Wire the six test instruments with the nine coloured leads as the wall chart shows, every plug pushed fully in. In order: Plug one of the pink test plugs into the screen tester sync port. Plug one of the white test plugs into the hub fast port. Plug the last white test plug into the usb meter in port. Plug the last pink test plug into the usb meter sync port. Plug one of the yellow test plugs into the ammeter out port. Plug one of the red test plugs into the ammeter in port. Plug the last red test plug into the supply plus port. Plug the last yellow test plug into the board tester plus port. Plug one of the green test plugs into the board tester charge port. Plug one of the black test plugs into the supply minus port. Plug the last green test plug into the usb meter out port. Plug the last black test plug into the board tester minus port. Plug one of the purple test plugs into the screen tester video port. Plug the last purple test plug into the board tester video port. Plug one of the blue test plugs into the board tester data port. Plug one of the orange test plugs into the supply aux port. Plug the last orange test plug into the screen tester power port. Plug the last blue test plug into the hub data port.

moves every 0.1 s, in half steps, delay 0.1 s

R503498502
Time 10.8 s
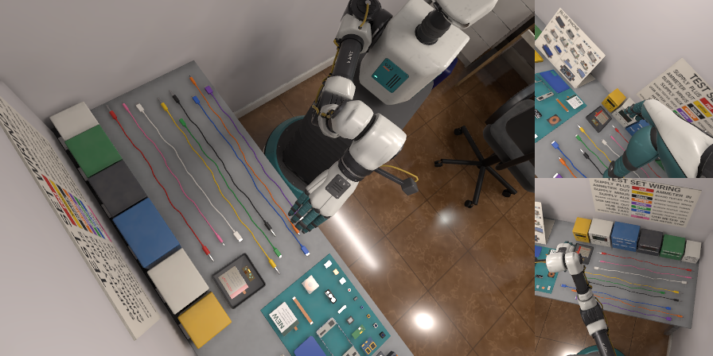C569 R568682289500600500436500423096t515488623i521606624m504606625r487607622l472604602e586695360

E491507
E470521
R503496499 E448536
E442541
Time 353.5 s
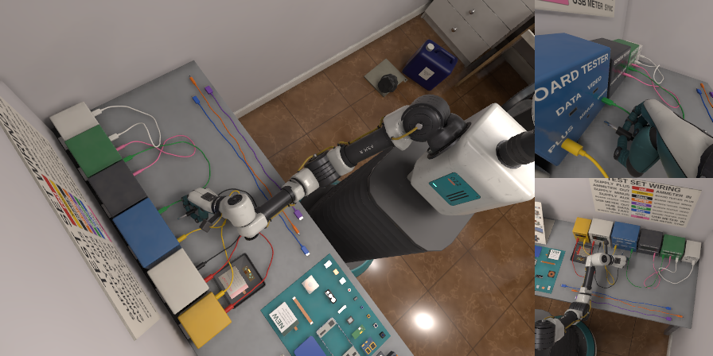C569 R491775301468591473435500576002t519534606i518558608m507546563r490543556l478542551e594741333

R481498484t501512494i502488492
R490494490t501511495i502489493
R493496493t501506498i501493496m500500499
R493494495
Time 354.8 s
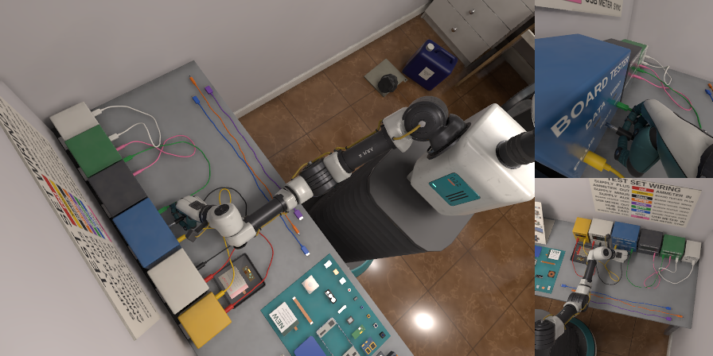C569 R484776296467591473437500578002t518534606i519558607m507546563r490543556l478542551e589735325

R491492494500506500500
R491494494t503508497i501491495
R492494490t503507497i501492495
R493492486t504509496i502491495
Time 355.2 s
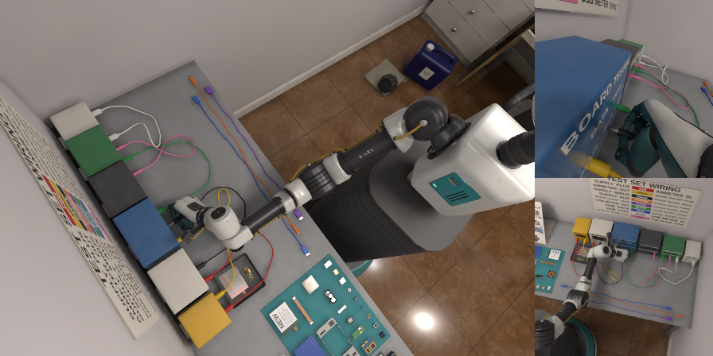C569 R482776295466591475441500581002t517534605i519558607m507546563r490543556l478542551e587732322

R491492484t504511495i502489494
R487494485t504512494i502488493
R487496491t504514493i503486492
R490494490t504516492i502484490
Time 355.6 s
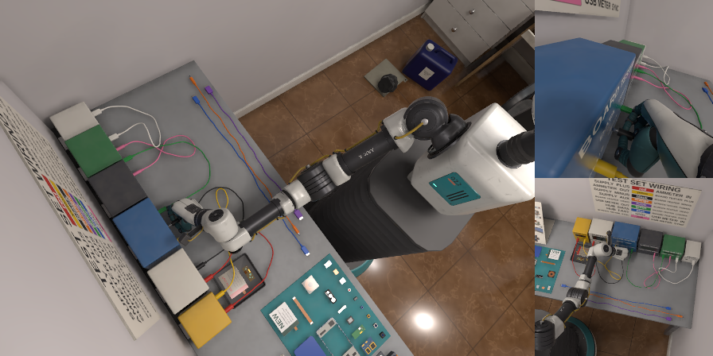C569 R481776294466591475441500581002t518535605i520558607m507546563r490543556l478542551e585730320

R489492485i500483489
R487494485i502484490
R484494487t506515493
R483492484t504515492
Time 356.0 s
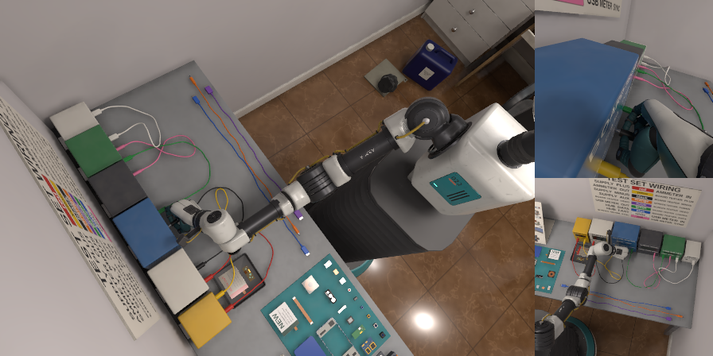C569 R480776293466591475441500581001t515535604i519557607m507546563r490543556l478542551e584728319

R482492480
hold
hold
hold
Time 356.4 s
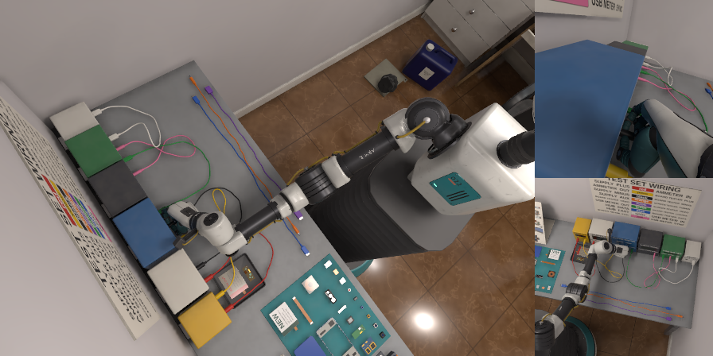C569 R478776291466591475441500581001t515535604i519558607m507546563r490543556l478542551e582725317

R499494496t503511495i502487493
R500496498t501504498i500495498
R502496500t500499500i500501500
Rt500496501i500503500
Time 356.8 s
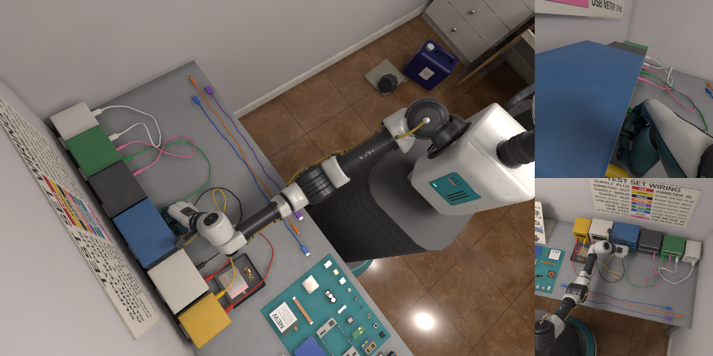C569 R478776291466591475441500581001t515535605i518558607m507546563r490543556l478542551e582726317

R502498500t500495500i500503499
R504498501
R513496509t500500499
R520494514t501500500i500502500m500499503r500499502l500499501
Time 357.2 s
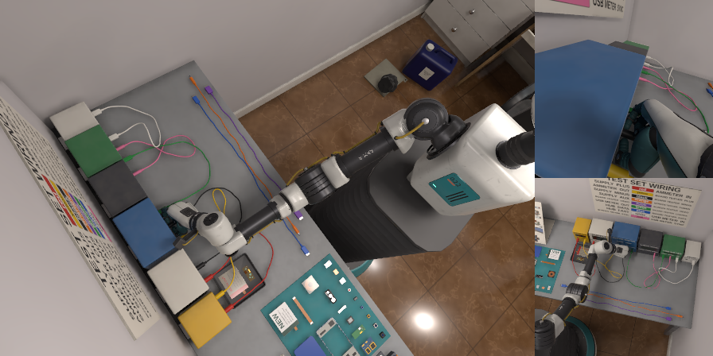C569 R478776291466591475441500580008t515531605i518562607m507546563r490543556l478542551e583726317

R518494514t501500501i500502501m500499504
Rt502499502m500499506r500498506l501498505
Rm500499507r500500504l500499504
Rt502504501i500495500m500499507r500499508l501499507
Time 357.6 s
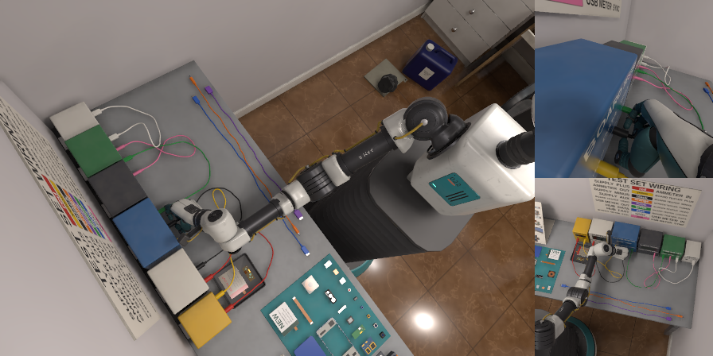C569 R480775294466591475441500580008t516531605i518564608m507544567r490541559l478540553e585730320

hold
Ri500495500
Rt500498500i500495500
Rt501502498i501497498r500500499
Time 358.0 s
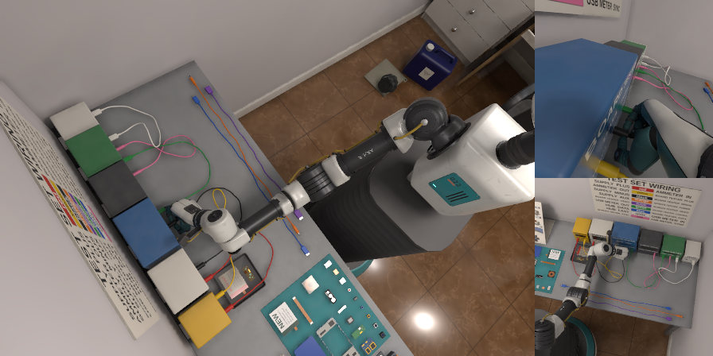C569 R480776293466591475441500580003t517533607i518560608m507543574r490540566l479539559e585730320

Rt501510494i502491494m500500497r500500497l500500498
Rt502517491i503487491
Rt502517491i503486491m500500497r500500497l501500497
Rt502517491i503484491m500500497r500500497
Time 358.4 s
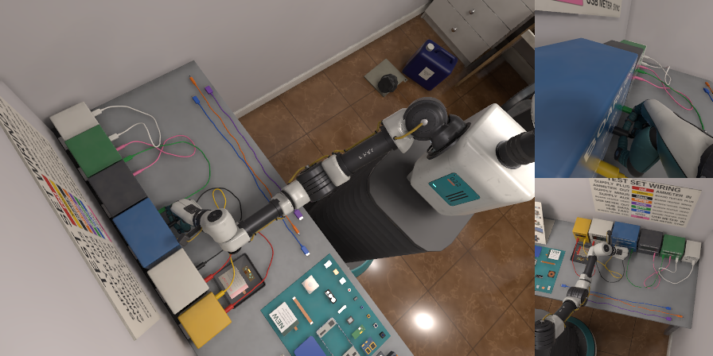C569 R480776293466591475441500580001t518534605i519557607m507543572r490540564l479539558e585730320

Rm500500497l501500498
R502494498m500500497r500500497l500500498
Rm500500497l500500498
R501494496m500500497r500500497l500500498
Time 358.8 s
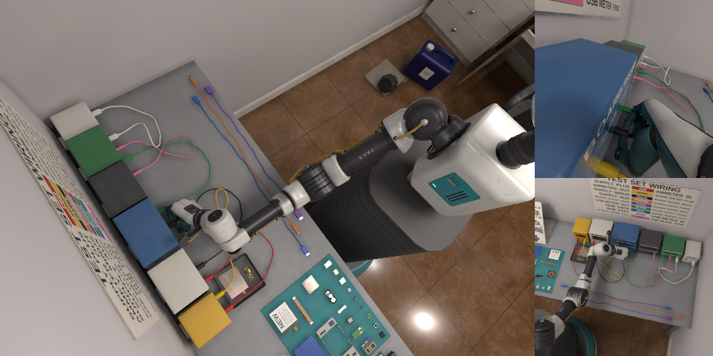C569 R480776294466591475441500581000t518535606i519557607m507543568r491540561l479540555e585730320

R499494494
R498494491m500500497r499501498l500501498
R498492489
R498492487
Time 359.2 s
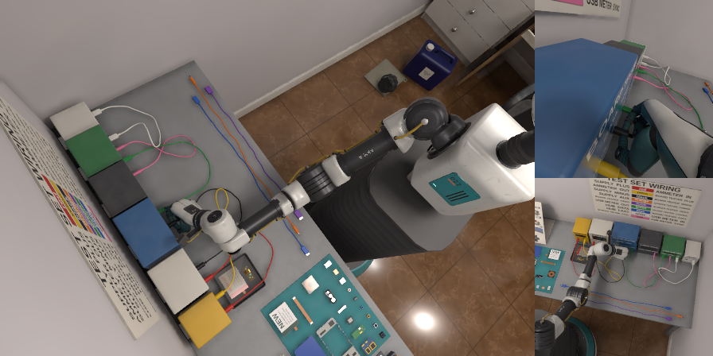C569 R480776293466591475441500581000t517535605i519557607m507543565r490540558l479540553e585729320

R496492489i503484489m500502499r500501499l500501499
hold
R496492489
R496492489r500501499
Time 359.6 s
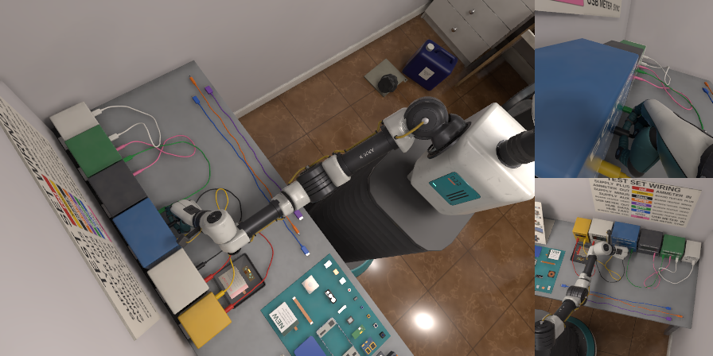C569 R480776293466591475441500581001t517536605i518558607m507545563r490541557l478541551e584729319

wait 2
R497494493t502508496i502491495
R500494498t501500500i500499500
R500496500t500498500i500502500
R500496500t500496501i500503500
hold
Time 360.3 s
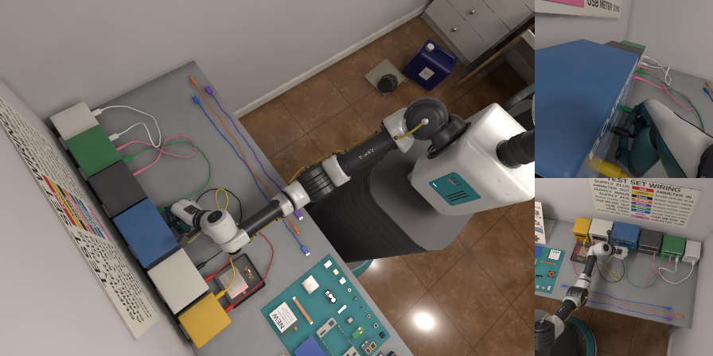C569 R480775293466590475441500581003t517534605i518560608m507545563r490542556l478541551e585729320

R504496503t500498500i500501500
Rt500500499
Ri499502500m500499504r500499504l500499502
Rt501500500m500498507l500498505
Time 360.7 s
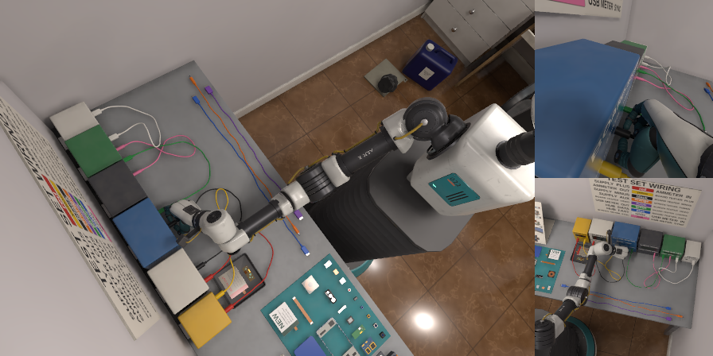C569 R480776293466591475441500580007t517531605i518561607m507545563r490542556l478541551e585729320

Rt501499501m500498507r500497504
Rm500500506r500498503l500500503
R511484508r500499503l501500502
R525462526m500500503r500500502
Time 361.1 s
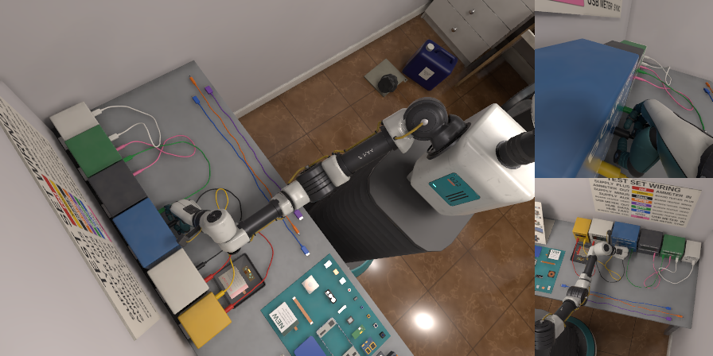C569 R480776293466591475441500580007t517531606i518563607m507543571r490539561l478540556e585729320

R534452552r500500502l500500502
R533456578r500500502l500500502
R523468586t500502500i500498500r500501503
R513478578t501508497i501493497m500500499r500501500l501500499
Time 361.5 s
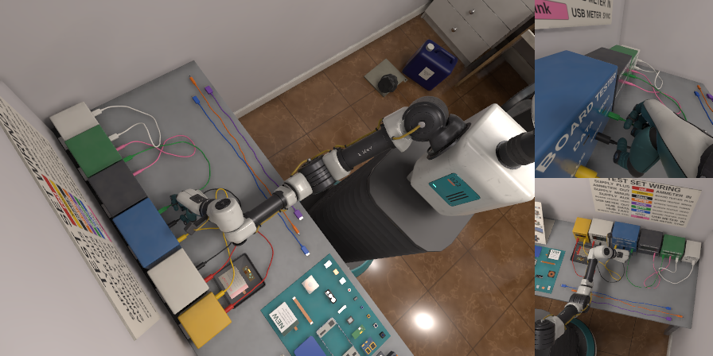C569 R485768302466590475441500581008t517531606i518564607m507543573r490539564l478540558e588736330

R506486550t500503499i500497499m499500501r500501501l501500500
R504492523502500500500t501508497i502493497m500500498r500501498l500500499
Rt500498501i500500501m500500501r500500501l500499501
Rt500503499i500495499m500500498r500500499l500500499
